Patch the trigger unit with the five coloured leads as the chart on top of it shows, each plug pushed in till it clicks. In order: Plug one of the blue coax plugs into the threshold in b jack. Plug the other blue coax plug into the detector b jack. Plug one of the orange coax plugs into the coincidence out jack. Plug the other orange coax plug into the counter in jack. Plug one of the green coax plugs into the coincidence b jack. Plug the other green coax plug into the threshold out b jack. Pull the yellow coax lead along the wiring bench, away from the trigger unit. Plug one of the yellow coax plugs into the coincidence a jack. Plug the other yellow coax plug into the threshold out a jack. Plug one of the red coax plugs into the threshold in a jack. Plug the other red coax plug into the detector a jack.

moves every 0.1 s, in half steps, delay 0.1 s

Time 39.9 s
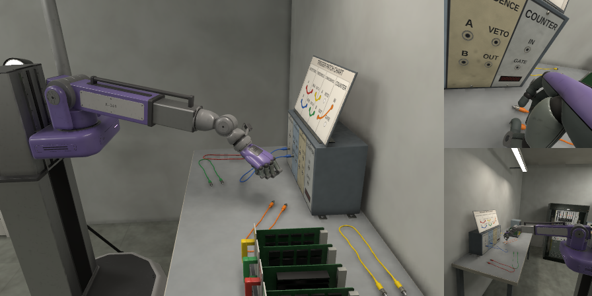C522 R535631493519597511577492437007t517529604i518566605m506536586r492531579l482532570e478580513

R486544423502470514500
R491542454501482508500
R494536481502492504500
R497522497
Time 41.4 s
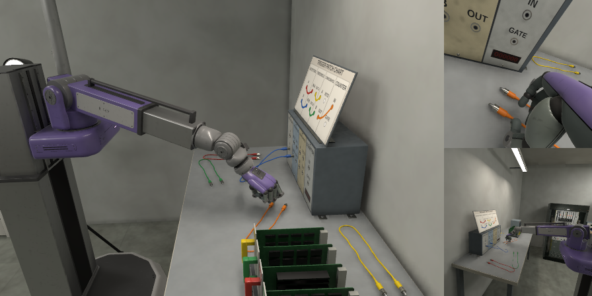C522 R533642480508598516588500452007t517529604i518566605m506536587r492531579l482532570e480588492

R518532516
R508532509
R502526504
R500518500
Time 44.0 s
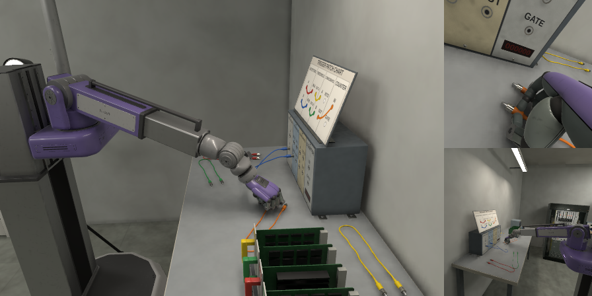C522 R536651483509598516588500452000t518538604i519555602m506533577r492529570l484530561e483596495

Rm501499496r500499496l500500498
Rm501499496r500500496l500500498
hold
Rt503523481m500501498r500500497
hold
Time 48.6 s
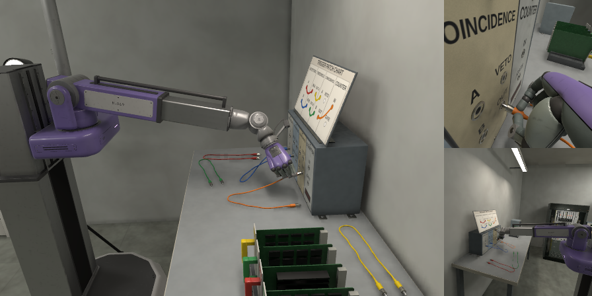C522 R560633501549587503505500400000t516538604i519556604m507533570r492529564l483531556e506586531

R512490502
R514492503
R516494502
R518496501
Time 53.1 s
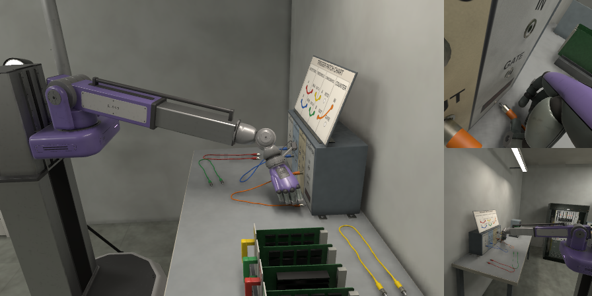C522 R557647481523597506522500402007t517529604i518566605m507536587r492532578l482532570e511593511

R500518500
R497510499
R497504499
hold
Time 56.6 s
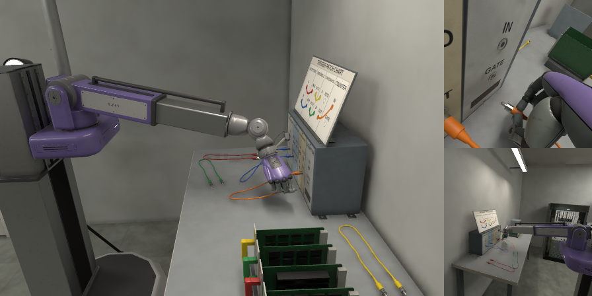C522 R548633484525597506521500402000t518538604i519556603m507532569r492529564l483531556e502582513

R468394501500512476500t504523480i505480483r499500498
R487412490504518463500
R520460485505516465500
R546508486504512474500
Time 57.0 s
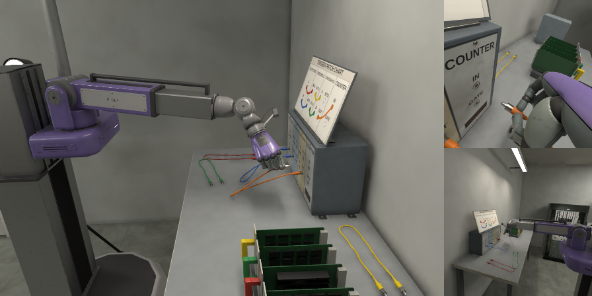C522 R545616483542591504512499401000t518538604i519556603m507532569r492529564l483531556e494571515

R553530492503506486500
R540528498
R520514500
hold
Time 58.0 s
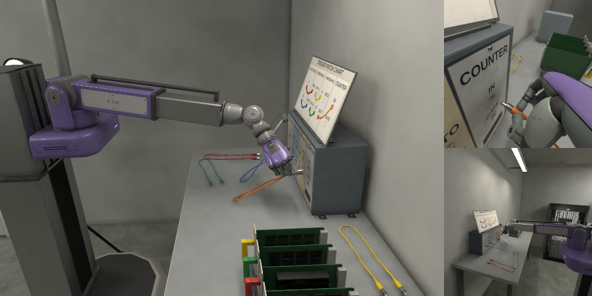C522 R556621482550587504508500400000t518538604i519556603m507532569r492529564l483531556e501577514

R512488502500504500500
R514490503
R512494502
R511496500
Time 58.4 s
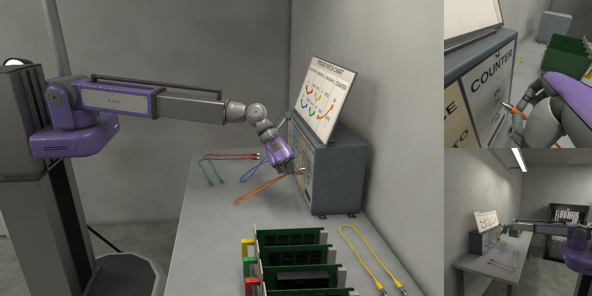C522 R558620482550587503506500400000t518538604i519556603m507532569r492529564l483531556e503576514

R510498498
R508498499
R502498499
hold
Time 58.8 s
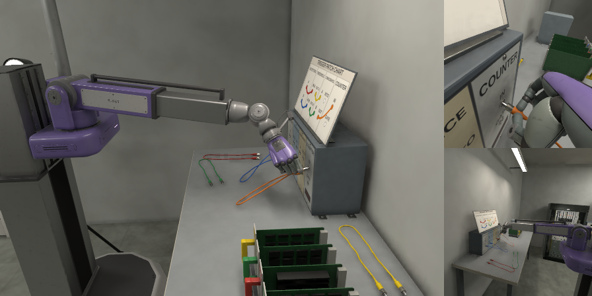C522 R560620482550587503506500400000t518538604i519556603m507532569r492529564l483531556e506576514

hold
R500494500
R502490499
R502488499
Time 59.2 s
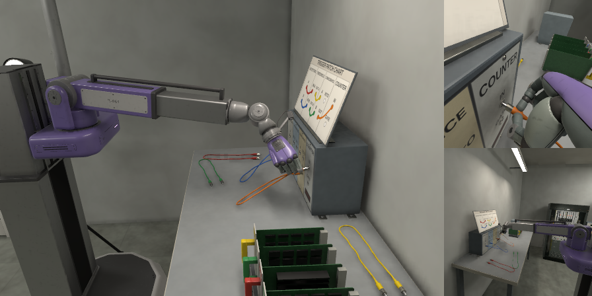C522 R560620482550587503506500400000t517538604i519556603m507532569r492529564l483531556e505575514

R504488500
R506490499
R509492500
R512494502
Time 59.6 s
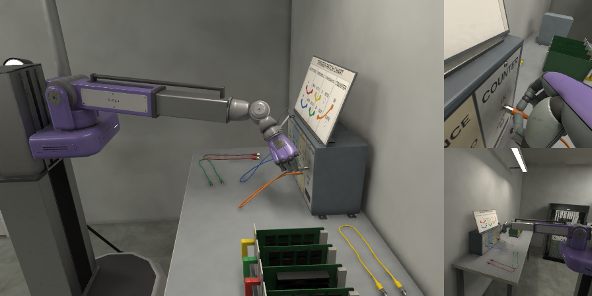C522 R560618482550587503506500400000t516538604i519556604m507532569r492529564l483531556e506574514

R513496501
R516498502
R515498500
R515498500
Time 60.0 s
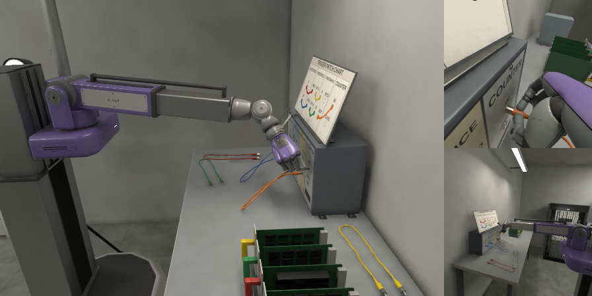C522 R562618482550587503506500400000t516538604i519556604m507532569r492529564l483531556e508574514

Rt506522481i506479481
R515500500
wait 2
R506500499t503513492i503488491r500500499
R500498500500500500500t501500500i500499500r499500500l499500500
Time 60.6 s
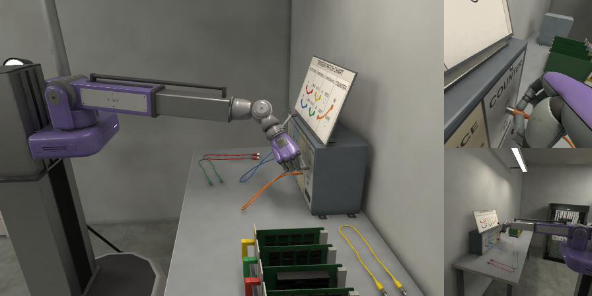C522 R562617482550587503506500400000t515538604i519556604m507532569r492529564l483531556e508574514

R497498499t500499500i500501500r499500500l499500500
R497498499t500499500r500500499l501500500
R491488500t500499499i500501500r501500500l501500500
R480474500t500499499i500501500
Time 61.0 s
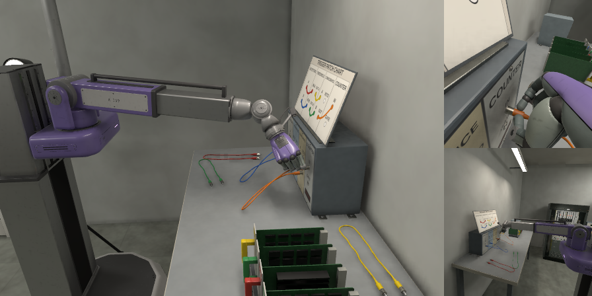C522 R562617482550587503506500400000t515537605i519558604m507532569r491528564l482531556e508573514

R462460503501504502500t500495501i499505501m500500501r500500501l500500501
R446454511503510503500t501492500i499508501m500500503r499501505l500500506
R424468535507524506500t502494500m500502511r499501505l500501510
R409486557512536508500m500502509l500500506
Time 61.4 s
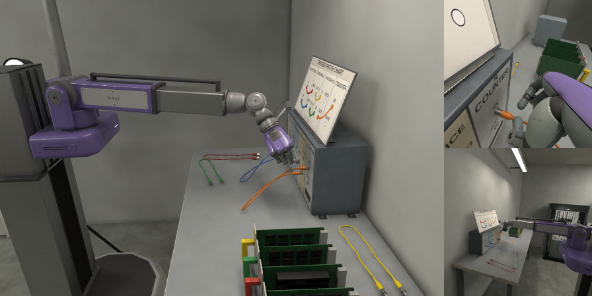C522 R555610483549587502503501400000t515532605i518563605m507532570r492529566l482531558e502567516

R405506572514546511500m499503509r500502507l500500506
R406522576515552513500t501500500m499501503r500502507l500500505
R411534580515554513500m500501503r500500505
R413540581516554513500m500501503r500501503l500502504
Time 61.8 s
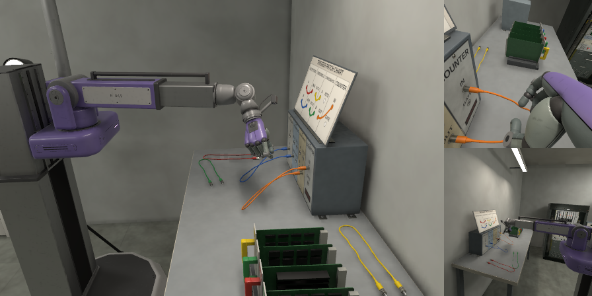C522 R536611496543590496473509404006t517529604i518566605m506535581r492531575l482531566e494564529

R416542582515556515500
R418544582513556516500m500501503
R421548580512556517500
R421550580512558517500m500501502l500500501
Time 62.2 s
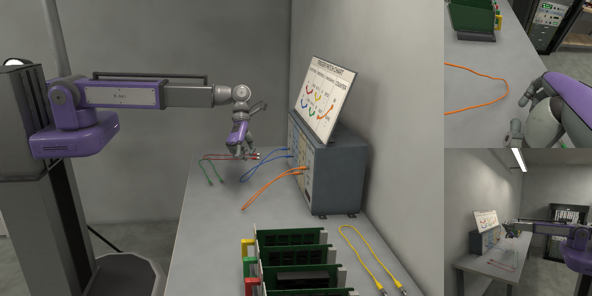C522 R519619512533594490438514423007t517529604i518566605m506536584r492532578l482532570e492568542

R425552578508558518500
R427556578506556519500m500500501
R437558567504550520500
R450556555504540518500
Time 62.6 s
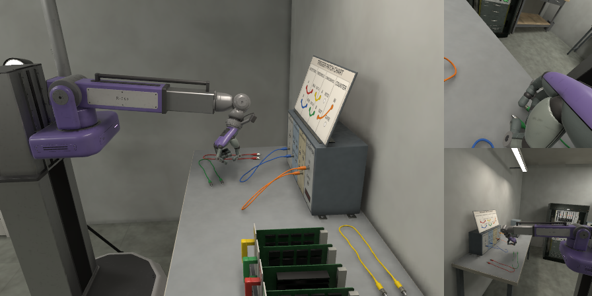C522 R503631528517597485411508454007t517529604i518566605m507536586r492532578l482532571e492577551

R469550533501526513500
R485542515501514508500
R495526504
hold
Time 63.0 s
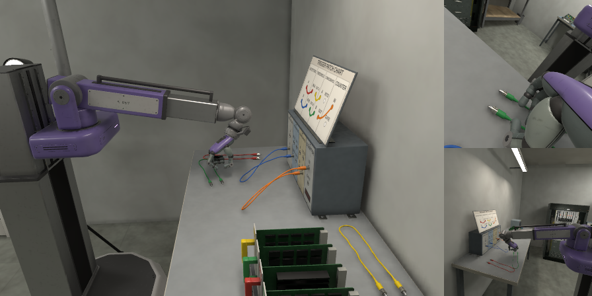C522 R495641536505598483404500473007t517529604i518566605m507536586r492532578l482532571e494587554

hold
hold
R498510486499498498500
R497524473
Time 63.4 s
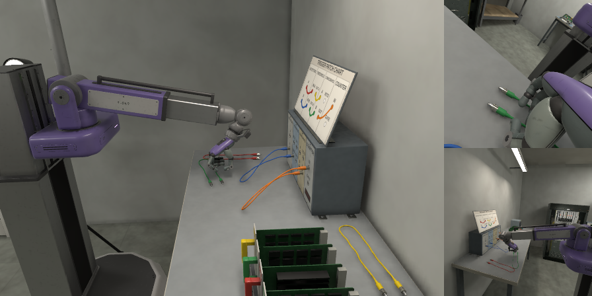C522 R495642536504599483403500474007t517529604i518566605m507536586r492532578l482532571e494588554

R497532473
R497532484
R499526492
R498520496
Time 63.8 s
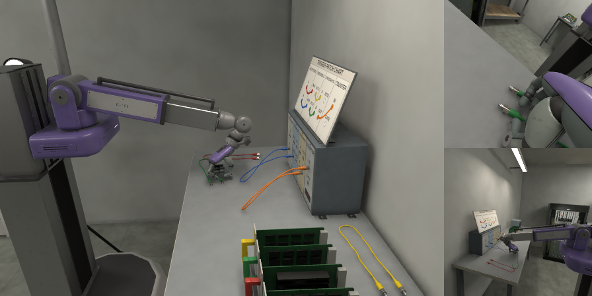C522 R495649532505598483404500473007t517529604i518566605m507536586r492532578l482532571e494593551

hold
hold
hold
Rt500502500i500498500
Rt500505500i500495499
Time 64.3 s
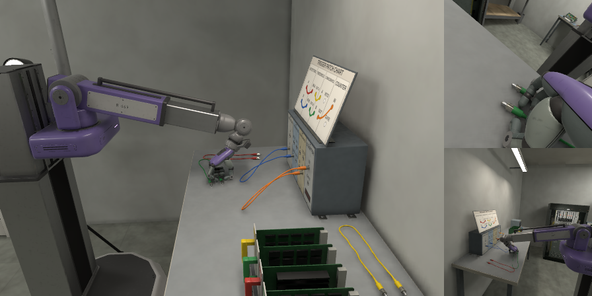C522 R495651531505598483404500473007t517529604i518566605m507536586r492532578l482532571e494596551

hold
Ri501495499
Ri501495499
Rt500501500i501495499
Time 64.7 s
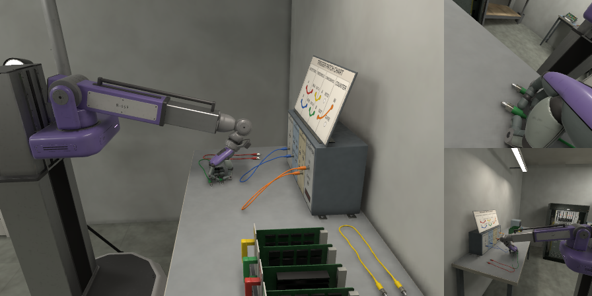C522 R495651531505598483404500473000t517534604i519561604m507536586r492532578l482532571e494596551

Rt500502500i500496499
Rt500504500i500496499
R499502498t501504497i501496497r500499499l501500500
R499504498t502513491i503488491m500499496r500499496l501499497
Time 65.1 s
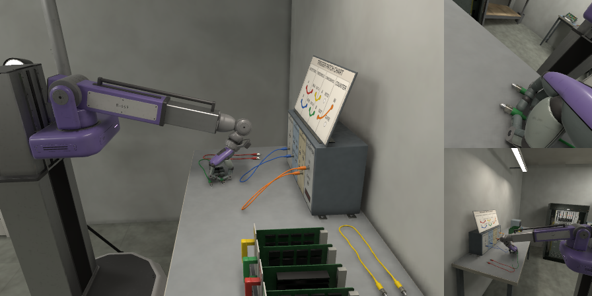C522 R495651531505598483404500473000t517536605i519557604m507536586r492532578l482532571e494596551

R497506499t503521484i505481484m500498496l501499496
R497506499t503523483i505481484m500498496r500499496l502499496
Rt503524483i505480484m500498496r500499496l502500496
Rm500498496r500499496l502500496
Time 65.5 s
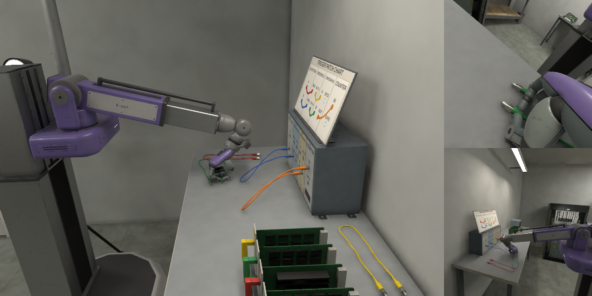C522 R495651531505598483404500473000t519537603i520555602m507534582r492531575l483531566e494596551

Rt502523482m500499496r500499496l501499496
Rm500499496r500499496l500499496
Rm500499496r500499496l500499496
Ri505479483m500499496r500499496
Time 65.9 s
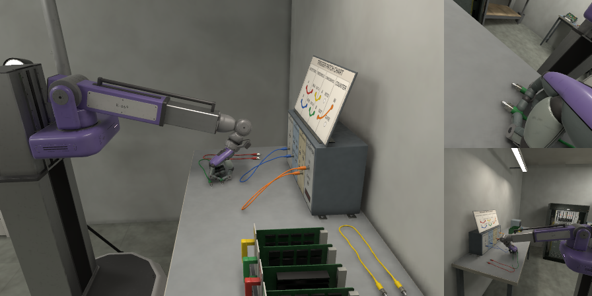C522 R495651531505598483404500473000t519538604i519556602m507533577r492529570l484530561e494596551

R499504498m500499496r500499496l500501498
Rm500500496r500500496
hold
hold
R499494498t502523481m500501498r500500497l501500500
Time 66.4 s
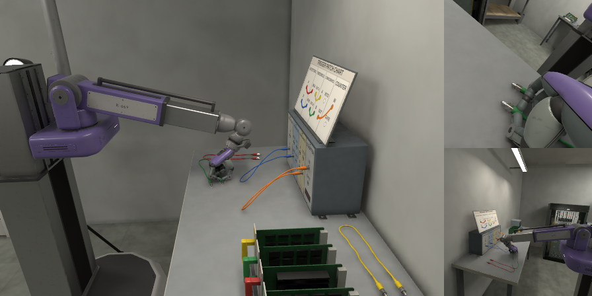C522 R495651531505598483404500473000t519538604i520556603m507532572r492529566l483531557e494596551

R499486498
R499468498502498499500
R503452497501494497500
R515440489499480494500
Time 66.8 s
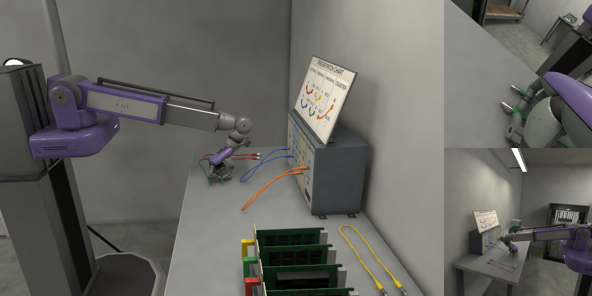C522 R495648531505598483404501472000t519538605i519556603m507533570r492529564l483531557e494593551

R531436482498466490500
R542444477496454486500
R550450474493448483500
R553456472491444484500
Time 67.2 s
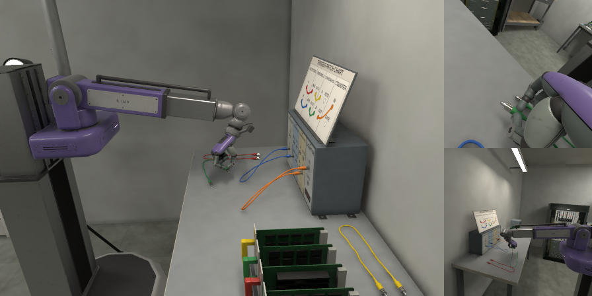C522 R501636529515598485412506453000t519538605i519556603m507533570r493528564l483531557e492582552

R558462473487444486500
R560468472485446487500
R561472474483446486500
R562476473481444486500
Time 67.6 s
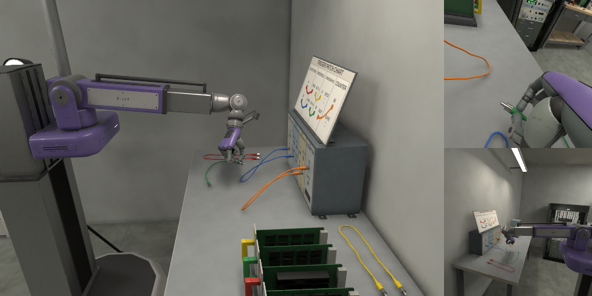C522 R514628523530595487437509423000t518538605i519556603m507533570r493528564l483531557e489576553

R565480474478446490500
R570484471476446491500
R575492472476448491500
R583508470476448491500
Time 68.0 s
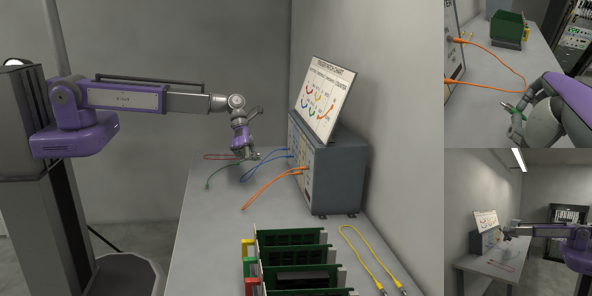C522 R528624518541590487472499404000t518538605i519556603m507533570r493528564l483531557e487577552

R591524473476452491500t502523479i505479481
R585542480482466493500
R572550486489480496500
R553544492495490498500
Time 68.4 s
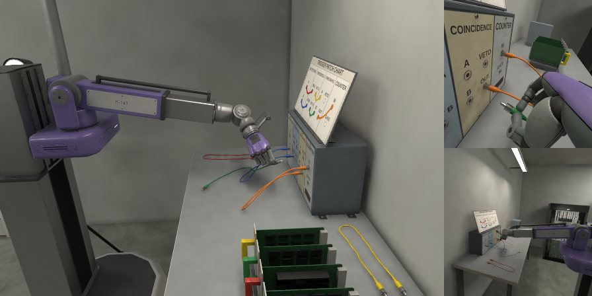C522 R546628513549586488503485401000t518538605i519556603m507533570r493528564l483531557e493586547

R538530497
R519516498
R506506499
hold
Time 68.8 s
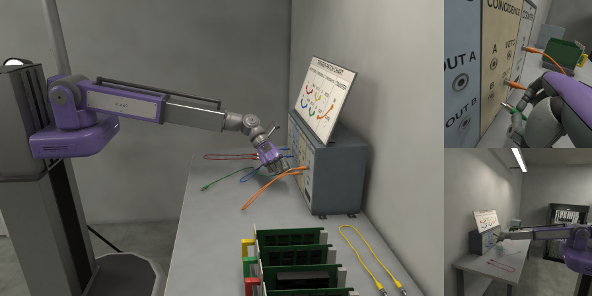C522 R555635512550586488507482402000t518538605i519556603m507533570r493528564l483531557e500593546

hold
hold
R500496500
R504490500
R512484502500498500500
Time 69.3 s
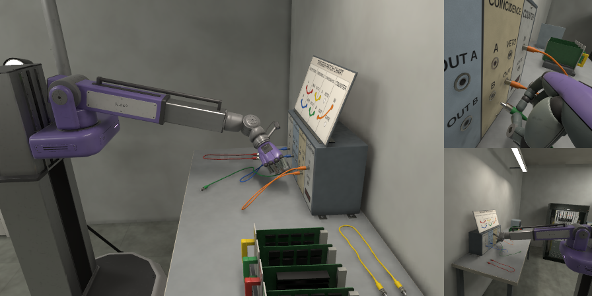C522 R555635512550586488507483402000t518538605i519556603m507533570r493528564l483531557e500593546

R513488501
R513494499
R510498498
R510498498
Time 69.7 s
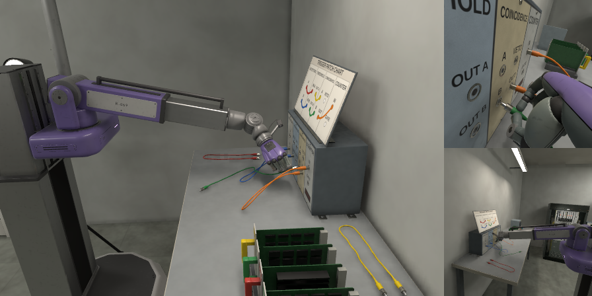C522 R558633513550586489508483402000t518538605i519556603m507533570r493528564l483531557e503591546

R506498499
hold
hold
R500494500
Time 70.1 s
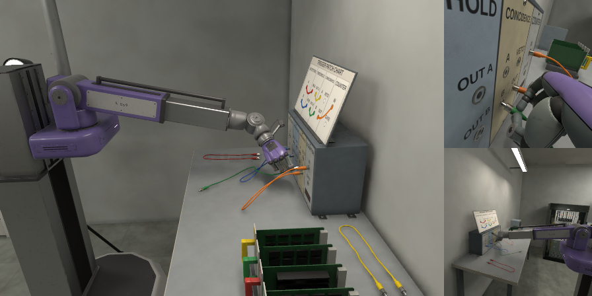C522 R559633513550586489507483402000t518538605i519556603m507533570r493528564l483531557e504592546

R501490502
R503488501
R504488500
R507488501
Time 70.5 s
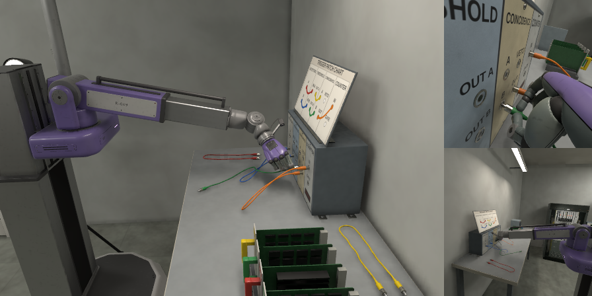C522 R559632513550586489507483402000t517538605i519556604m507533570r493528564l483531557e504591546

R510490502
R512492502
R513494501
R516496502
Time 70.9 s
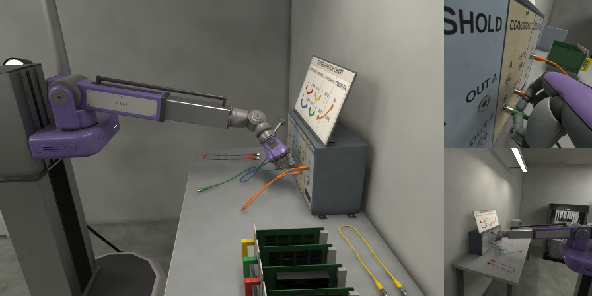C522 R561631513550586488507483402000t516538605i519556604m507533570r493528564l483531557e506590546

R518498501
R515498500
R513498501
R513498501
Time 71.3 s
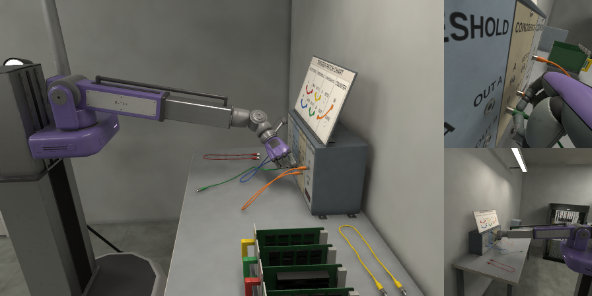C522 R562631513550586488507483402000t515538605i519556604m507533570r493528564l483531557e507590546

hold
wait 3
R504498500t504513492i503487491r500500499
R500498500502500499500t501500500i500499500r500500501l500500499
R497498499t500499500i500501500r499500500l499500500
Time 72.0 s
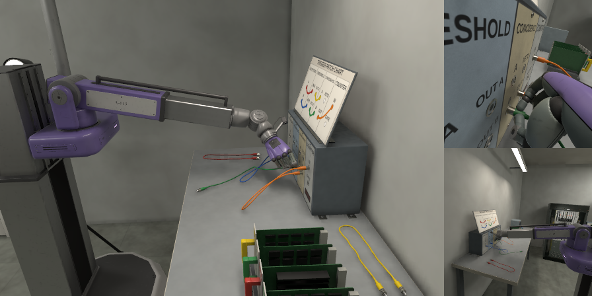C522 R562631513550586488507483402000t514539604i519557604m507533570r493528564l483531557e507590546

R497496499t500499500r500500499l500500501
R492486501t500499500i500501500r500500499l500500501
R481472502498498501500t500498499i500501500l501500500
R460456504496494502500t500495500i499505501m500500503r500500502l500500502
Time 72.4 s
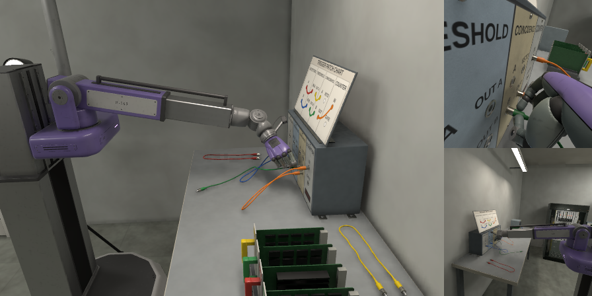C522 R562630513550586489507483402000t515537605i519558604m507533570r492528565l483531557e506588546

R446450506493486503500t502492500i499508501m500502505r499501505l500499505
R435454506485470506500t502495500m500502508r499501505l500501509
R434464503475456509500m499502511r499503507l500501505
R437476501472448510500t501500500r500502507l500502508
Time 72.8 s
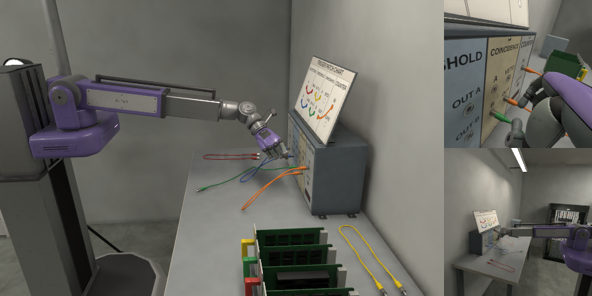C522 R552621515549586489518478404005t516530604i518565605m507534575r492529569l483530561e494582546

R446486502472448512500m500501504r500500505
R452492499474448511500m500501503r500500504l500501505
R452494499474446511500m500501503
R454498498474446511500l500500502
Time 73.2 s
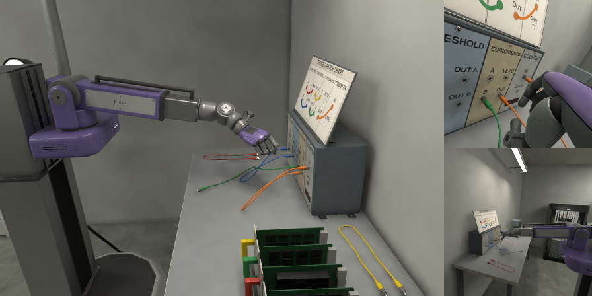C522 R540618515546588490554463424006t517530604i518566606m506535583r492531577l482532569e475580541

R456500499476446510500m500501502
R461502500478450510500
R462500499478454510500
R464502498478454510500
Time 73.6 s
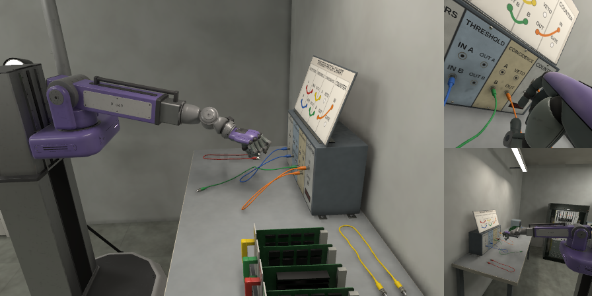C522 R531618515543590491579458456006t517530604i518566606m506536586r492531578l482532570e462580532

R464502498481454511500
R467504499481454511500
R464506503479450511500
R462506503478446510500
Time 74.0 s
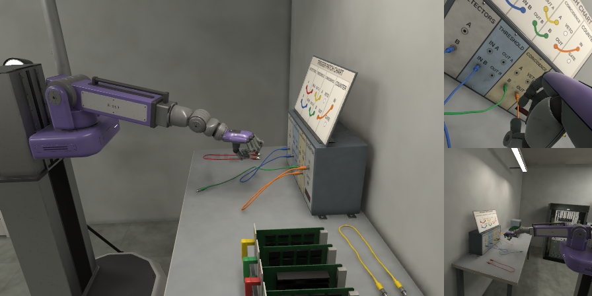C522 R524619515540591491591460490007t517530604i518566606m506536586r492531578l482532570e455579525

R460508502478444510500
R461508502479444511500
R461510502478442514500
R460512502479442516500
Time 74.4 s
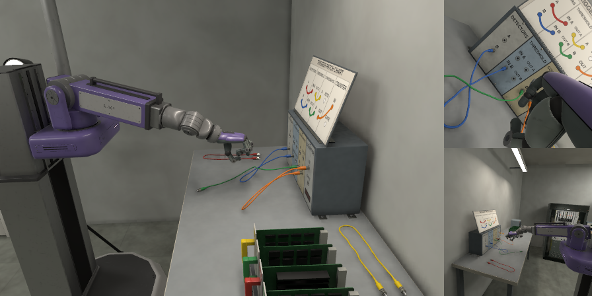C522 R516620515537592490589467531007t517530604i518566606m506536586r492531578l482532570e451578516

R460512502479442518500
R461512502482442519500
R463512501483444521500
R461514502483442521500
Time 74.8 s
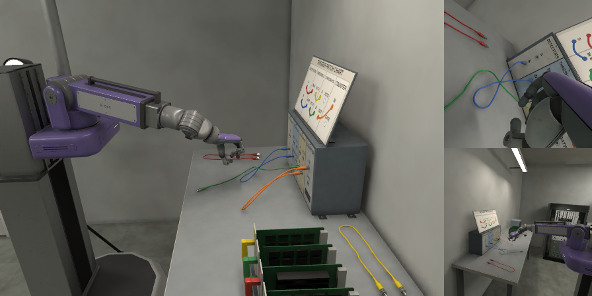C522 R508623515532594490572484568007t517530604i518566606m506536586r492531578l482532570e452575509

R463512501485444522500
R463512501486444523500
R465514500487444525500
R465516500490442526500
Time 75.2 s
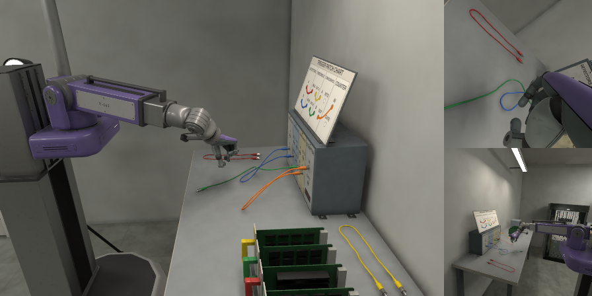C522 R501626516523597490540500592007t517530604i518566606m506536586r492531578l482532570e459573504

R465516500490444528500
R466514502492444527500
R466516502495444528500
R468518501498444529500
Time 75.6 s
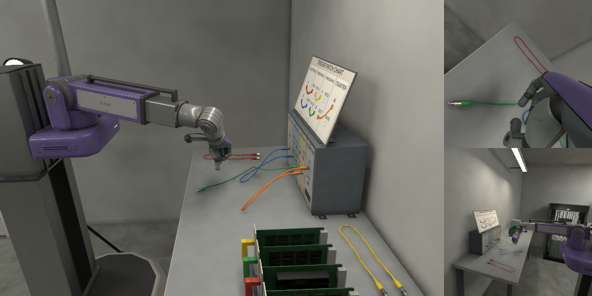C522 R493629516511599489500511599007t517530604i518566606m506536586r492531578l482532570e469573503

R470522500498446531500
R470524500500446530500
R471530499502450530500
R476534500502460525500
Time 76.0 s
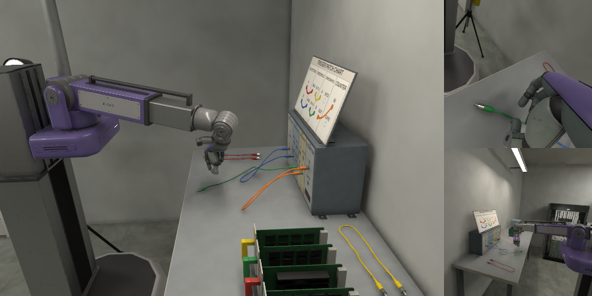C522 R487634516496599490460507592007t517530604i518566606m506536586r492531578l482532570e480578506

R485538500501474517500
R493534499500488509500
R496522500
hold
